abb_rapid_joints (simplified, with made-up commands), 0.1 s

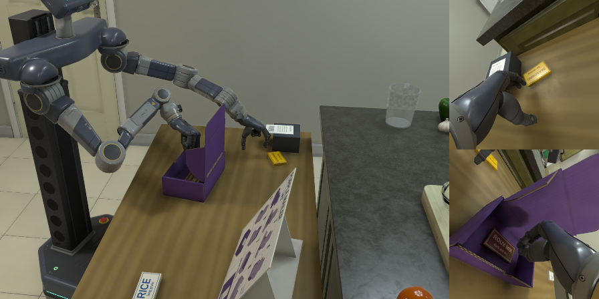R joints -2 56 -66 89 1 -108 48, 514 -1 104, 14 -40 -91, 99 7 12, 0, tips 15 42 124, 24 51 126, 6 51 125, -10 41 60, -21 40 54. L joints 28 71 -78 60 34 -74 71, 680 247 52, 2 -3 -100, -80 -59 0, 76, tips 15 -1 124, 24 -92 125, 6 -92 126, -10 -41 66, -21 -39 59. Torso joints 492. Base. Camera 1214 -1364 1008, -33 80 -50, 92 38 0
T_ROB_R: MoveAbsJ [-2.2,55.6,-66.0,89.0,0.5,-108.2,48.4], v10, fine, tool0;
T_ROB_R: g_MoveTo 0.0;
T_ROB_R: Set_thumb [15.1,42.2,124.4];
T_ROB_R: Set_index [24.3,50.8,125.6];
T_ROB_R: Set_middle [6.4,50.6,124.9];
T_ROB_R: Set_ring [-9.5,41.1,60.4];
T_ROB_R: Set_little [-21.1,40.5,54.4];
T_ROB_L: MoveAbsJ [28.1,71.2,-78.1,59.7,33.8,-74.3,71.4], v10, fine, tool0;
T_ROB_L: g_MoveTo 76.1;
T_ROB_L: Set_thumb [14.9,-1.1,124.5];
T_ROB_L: Set_index [23.6,-92.1,125.3];
T_ROB_L: Set_middle [5.8,-92.2,125.6];
T_ROB_L: Set_ring [-10.1,-40.7,66.1];
T_ROB_L: Set_little [-21.1,-39.4,59.5];
Set_torso [492.1];
Set_base [0.0,0.0,0.0];

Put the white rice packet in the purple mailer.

T_ROB_R: MoveAbsJ [4.0,52.0,-67.5,97.7,-1.1,-108.9,47.9], v400, fine, tool0;
T_ROB_R: g_MoveTo 26.1;
T_ROB_R: Set_thumb [15.1,16.2,126.4];
T_ROB_R: Set_index [25.3,76.8,128.6];
T_ROB_R: Set_middle [7.4,74.6,127.9];
T_ROB_R: Set_ring [-9.5,41.1,62.4];
T_ROB_R: Set_little [-20.1,38.5,57.4];
T_ROB_L: MoveAbsJ [28.1,71.2,-78.1,59.8,33.7,-74.3,71.5], v10, fine, tool0;
T_ROB_L: g_MoveTo 76.2;
T_ROB_L: Set_thumb [15.0,-0.8,124.3];
T_ROB_L: Set_index [23.6,-92.3,125.2];
T_ROB_L: Set_middle [5.8,-92.4,125.6];
T_ROB_L: Set_ring [-10.2,-40.9,66.1];
T_ROB_L: Set_little [-21.5,-39.4,59.1];
Set_base [-0.1,-0.1,0.0];
